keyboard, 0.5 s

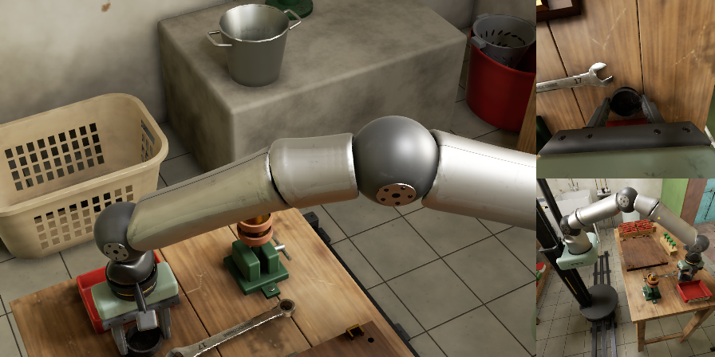R -188 957 710, 0 100 0, -91 0 -42, 54. Camera 973, 0 67 74, 100 0 0

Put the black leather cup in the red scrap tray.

> r7 x6
